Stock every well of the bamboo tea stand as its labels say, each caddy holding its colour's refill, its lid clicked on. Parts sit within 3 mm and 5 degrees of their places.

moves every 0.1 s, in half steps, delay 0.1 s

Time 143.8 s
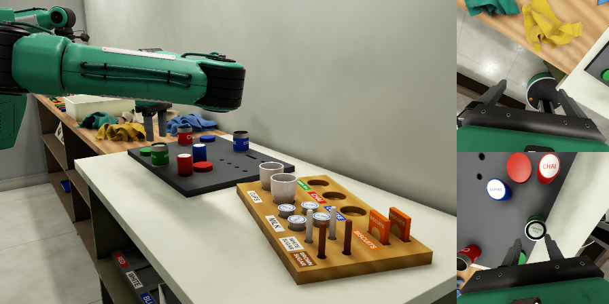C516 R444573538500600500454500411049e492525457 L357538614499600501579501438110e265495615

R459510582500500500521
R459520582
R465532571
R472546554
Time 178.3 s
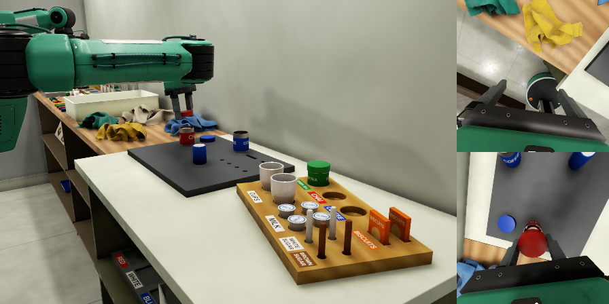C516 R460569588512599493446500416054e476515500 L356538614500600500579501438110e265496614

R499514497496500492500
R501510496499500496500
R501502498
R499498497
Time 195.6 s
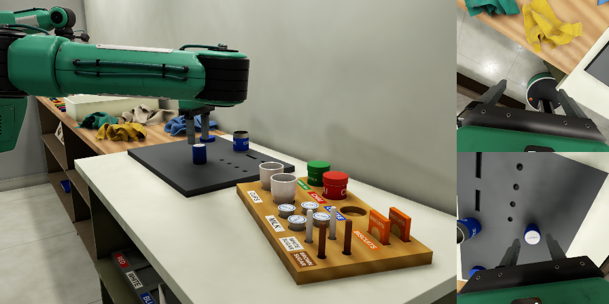C516 R475576535500600500446500416055e494520444 L357538614499600500579501438110e265496615

R501524498
R500518500
hold
hold
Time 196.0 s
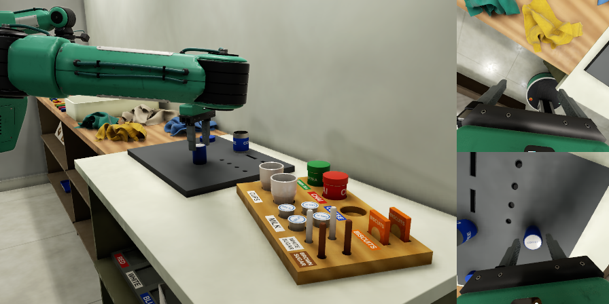C516 R475581535500600500446500416055e494522444 L357538614499600500579501438110e265496615

R499498497500498500482
hold
hold
hold
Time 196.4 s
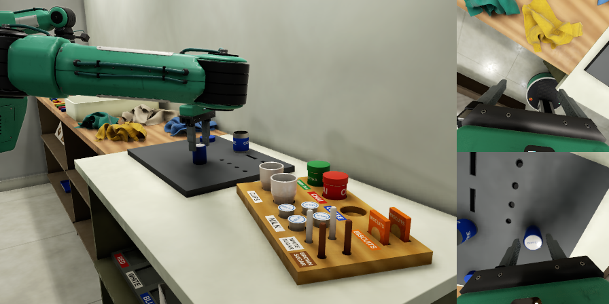C516 R475581535500600500447500415055e494522444 L357538614499600500579501438110e265496615

hold
hold
hold
hold
R498486499
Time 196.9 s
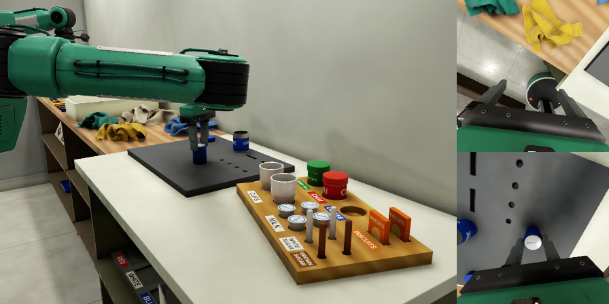C516 R475581535500600500447500415040e494522444 L357538614499600500579501438110e265496615

R500470500e501486503
R505444504e503474505
R512426510e503470511
R526420525e501470530
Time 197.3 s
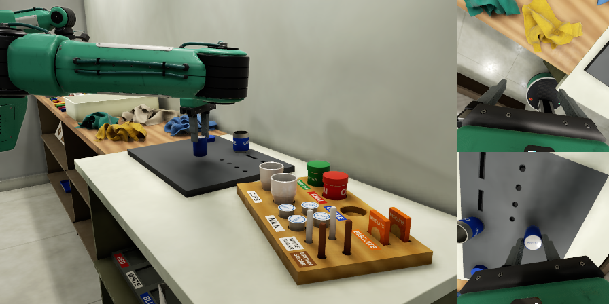C516 R476573536500600500447500415040e494519444 L357539614499600500579501438110e265496615

R542424541
R556444554
R567466561
R571484567
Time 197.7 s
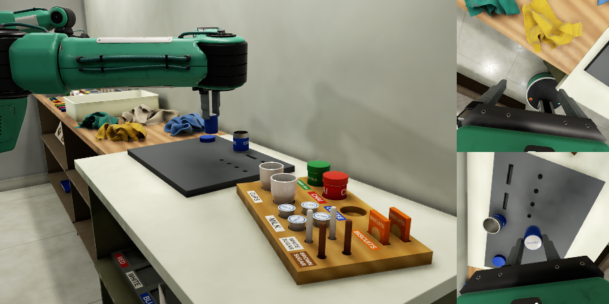C516 R486560546500600500447500415040e494514451 L357538614500600501579501438110e265496615

R573494567
R568502564
R562508557
R544512539
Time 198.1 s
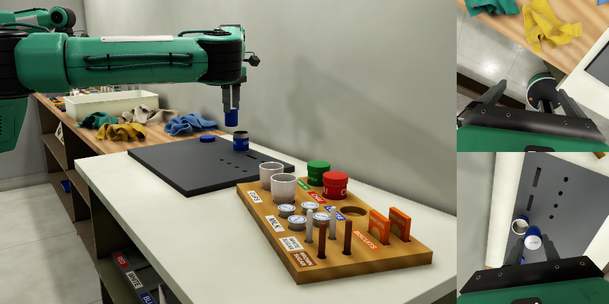C516 R501559560499600500447499415040e492512466 L357538614499600500579501438110e265496614

R524514522
R510510507
hold
hold
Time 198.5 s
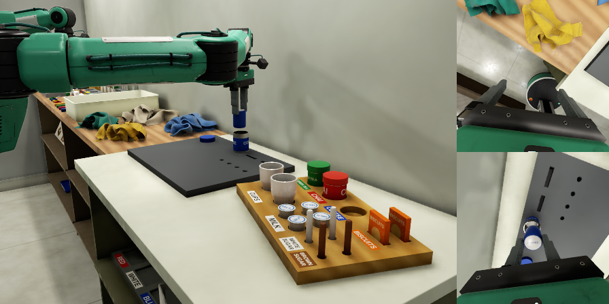C516 R506561565500600500447500415040e490513473 L357538614500600500579501438110e265496614

hold
hold
R503510499
R507520498
R505524497
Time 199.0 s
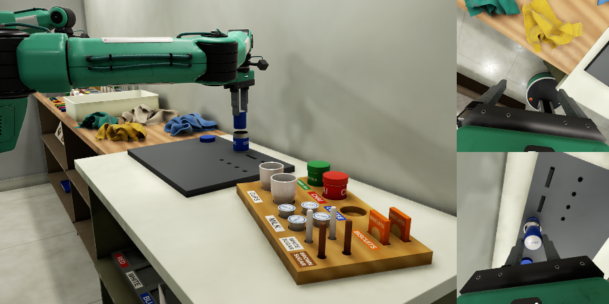C516 R507563564500600500447500415040e490513473 L357538614500600500579501438110e265496614

R503522499
R501530498
R499540497
R499546497
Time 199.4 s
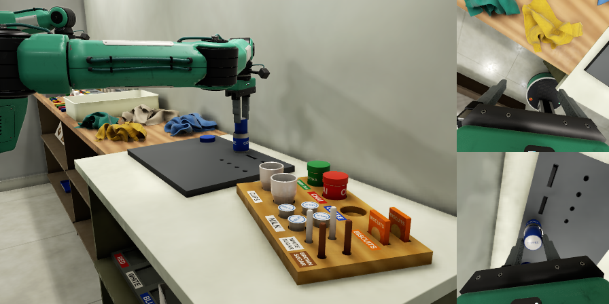C516 R507569564500600500447500415040e490516473 L357538614500600500579501438110e265496614

R498542499
R498528499
hold
R501500498
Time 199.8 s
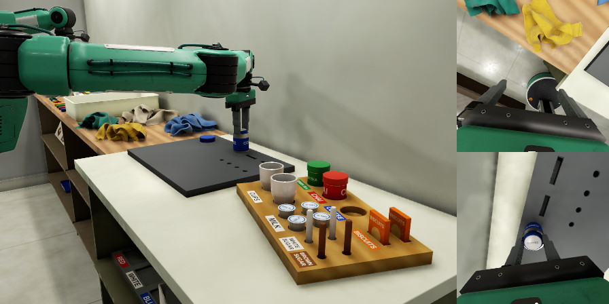C516 R507577565500600500447500415040e489520473 L357538614500600500579501438110e265496614

hold
hold
R499500497500502500509
hold
hold
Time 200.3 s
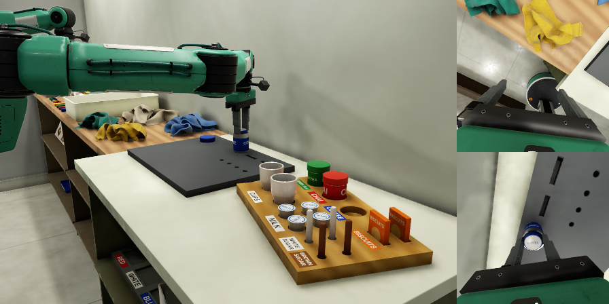C516 R507577565500600500446500416048e489520473 L357538614500600500579501438110e265496614

hold
R498494499
R498484499
R488476513
R471474533
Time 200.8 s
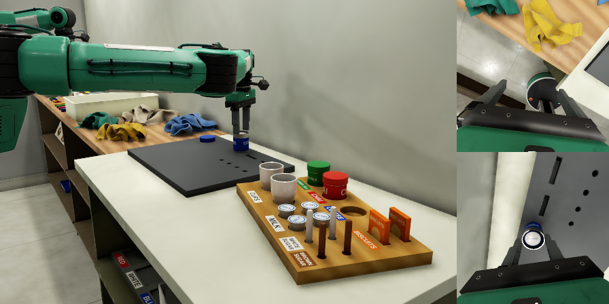C516 R507576565500600500446500416049e489520473 L357538614499600500579501438110e265496614

R451482554
R440490569
R437498574500498500521
R436502576
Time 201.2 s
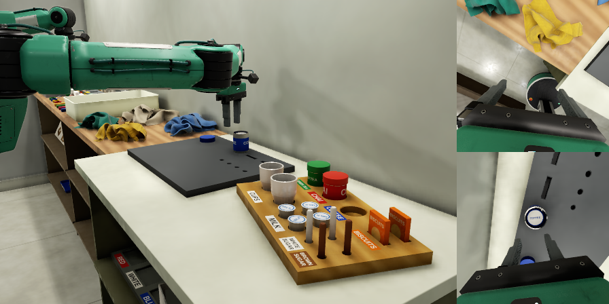C516 R498572575500600500446500416049e486518483 L357538614499600501579501438110e265496614

R437510574
R437518572
R444532564
R454546553
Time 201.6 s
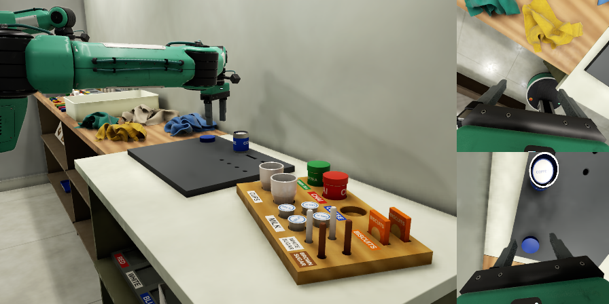C516 R485575592500600499446499416070e477519498 L357538614499600500579501438110e265496614

R471550533
R485540514
R495522503
R499508497
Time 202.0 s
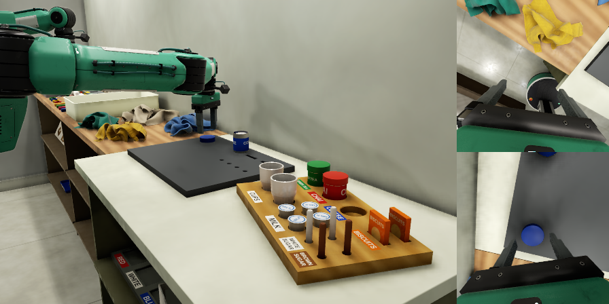C516 R478584600500600499447500415070e470524507 L357539614500600500579501438110e265496614

hold
hold
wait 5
R499498496
hold
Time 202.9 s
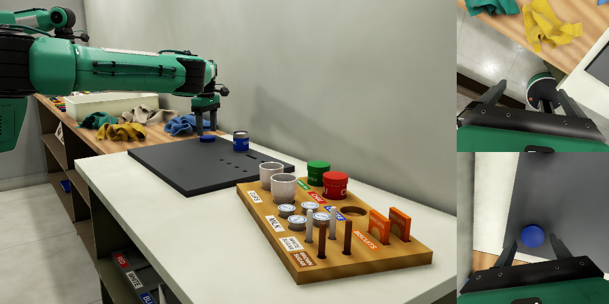C516 R478586600500600500447500415070e470524507 L357538614500600500579501438110e265496614

hold
hold
R501508496
R501518496
R501528498
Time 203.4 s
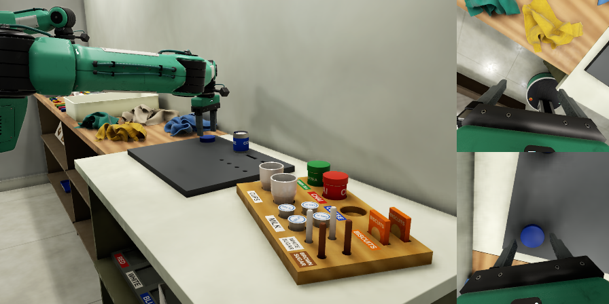C516 R478586600500600500447500415070e470525507 L357538614500600500579501438110e265496614

R501528498
R499518496
R501506496
hold
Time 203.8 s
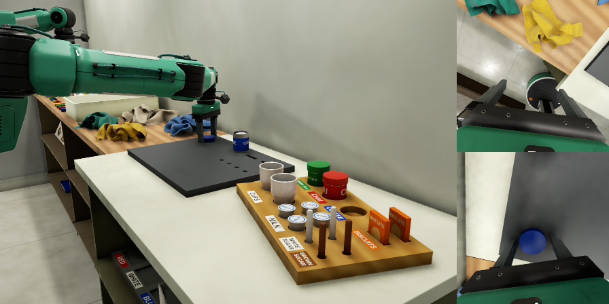C516 R478592600500600500447500415070e469527507 L357539614500600500579501438110e265496614

hold
R499498497502502501460
R499498497502502501460
R501498496500500500460
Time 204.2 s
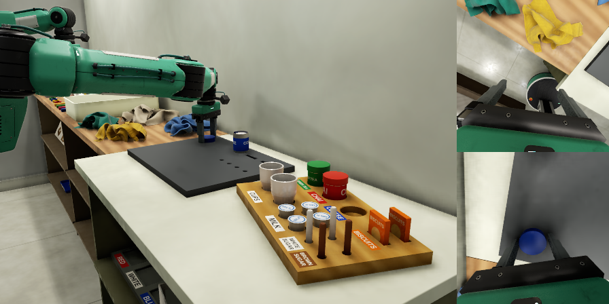C516 R478592600500600500446500416055e469527507 L357538614500600500579501438110e265496614

R501498498500500500490
R499498497500500500490
R499498497500500500490
hold
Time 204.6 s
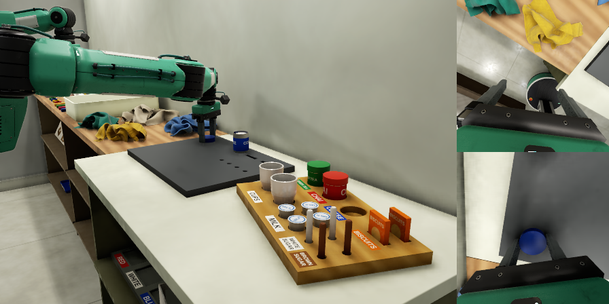C516 R478592600500600500446500416054e469527507 L357538614500600500579501438110e265496614

hold
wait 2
R501484496
R502464494
R506436489501500498500
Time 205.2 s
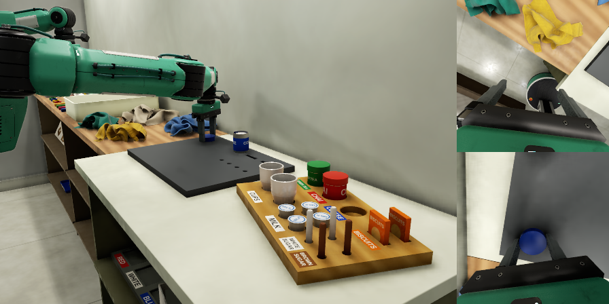C516 R478590600500600500446500416054e469527507 L357539614500600500579501438110e265496614

R510416482499500497500
R523408467497500495500
R535416450495500494500
R549438432494500492500
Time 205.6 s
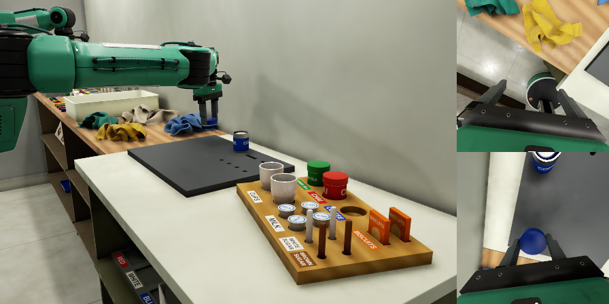C516 R482573595503600499446501416054e474519503 L356538614500600500579501438110e265496614

R558458422492500491500
R565480416493500489500
R566494416493500489500
R564504417491500489500
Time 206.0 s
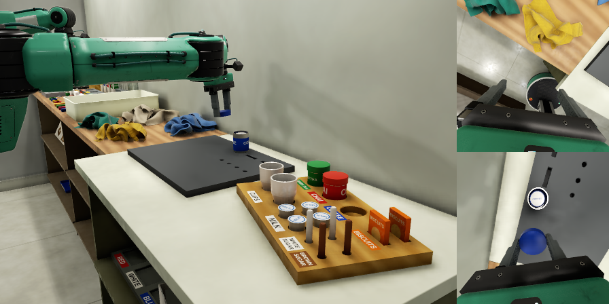C516 R494566579510599495446501416054e482513491 L357538614500600500579501438110e265496614

R557506426493500489500
R540510446496500492500
R523512467497500495500
R509510484
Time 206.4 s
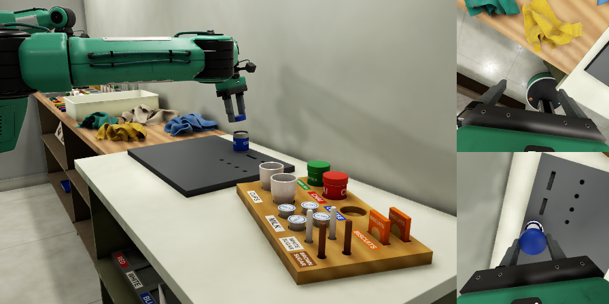C516 R505568566516598491446501416054e488513479 L357538614500600500579501438110e265496614

hold
hold
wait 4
R498498499
hold
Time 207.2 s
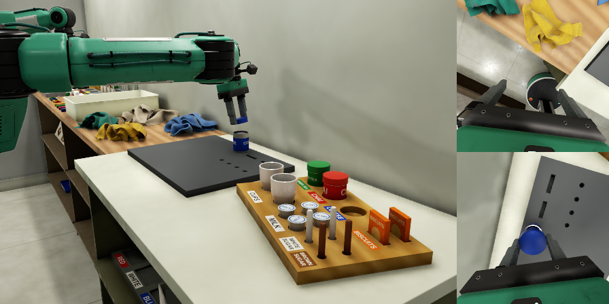C516 R506569565517598490446501416054e488514477 L357538614500600500579501438110e265496614

hold
hold
R498516499
R497534501
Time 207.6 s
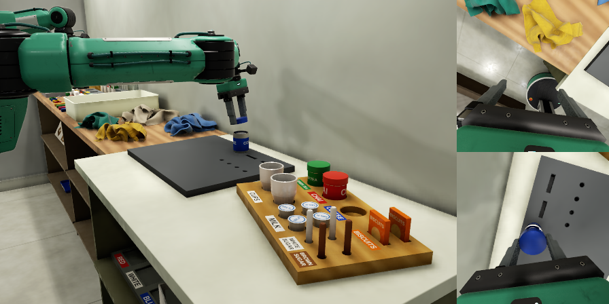C516 R506569565517598490446501416054e488514477 L357538614500600500579501438110e265496614

R498536499
R501522498500500500500
R509510492
R514504490
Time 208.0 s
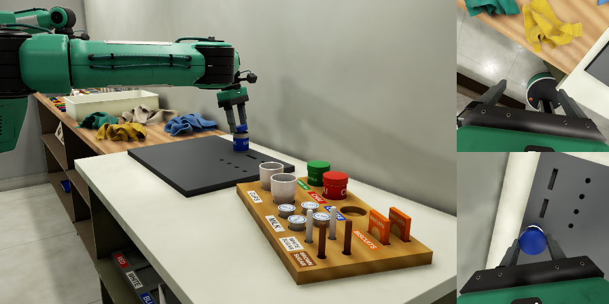C516 R506576565517598489446500416054e488516478 L357538614499600500579501438110e265496614

R512502489506500508500
R506504494510500516500
R504508495514500521500
R501510496514500521500
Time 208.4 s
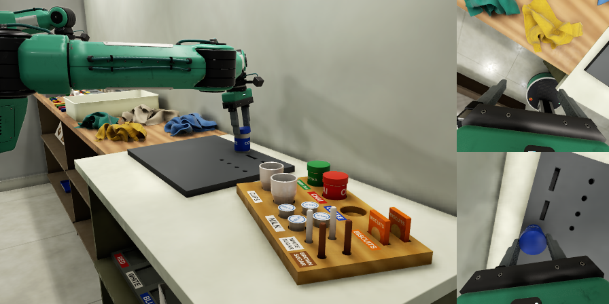C516 R508577564510599494446500416054e489518475 L357538614500600500579501438110e265496614

R501506496510500514500
hold
hold
hold
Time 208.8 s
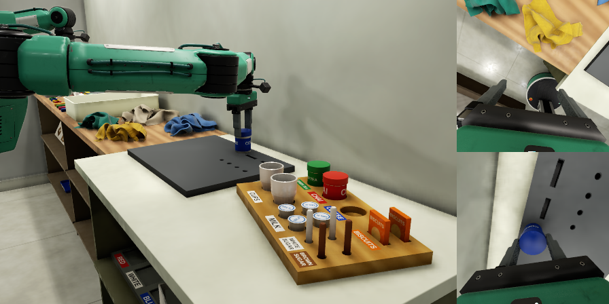C516 R509579564501600500446501416054e489520472 L357538614499600500579501438110e265496614

R498500499
R498504499500500500511
hold
hold
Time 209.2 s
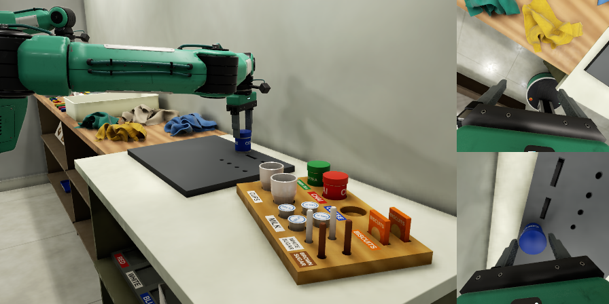C516 R508579564501600500446500416065e489520472 L357538614500600500579501438110e265496614

hold
R499496497
R499482497
R499468497
R499472497
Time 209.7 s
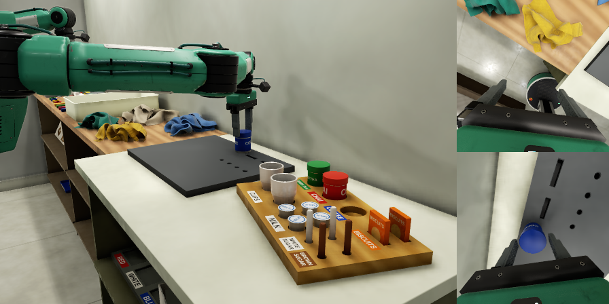C516 R508577564501600500446500416065e489520472 L357538614499600500579501438110e265496614

R499488497
hold
R499500497500500500460
R499498497500500500460
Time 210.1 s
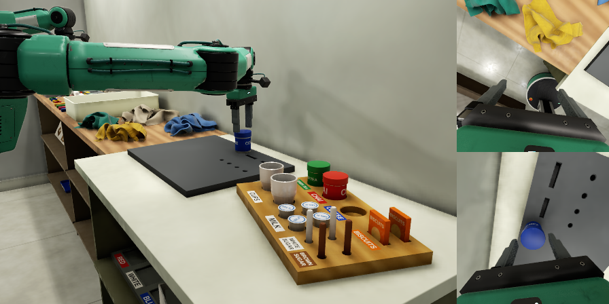C516 R508575564501600500446500416064e490519472 L357538614499600500579501438110e265496614

R499498497500500500470
hold
hold
R498504499
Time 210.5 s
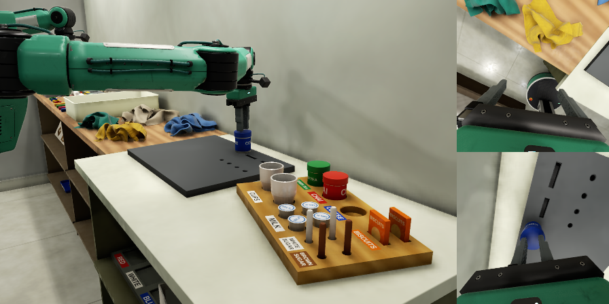C516 R508575564501600500446500416024e490519472 L357538614500600500579501438110e265496614

R498510499
R501516498
R501520498
R501528496
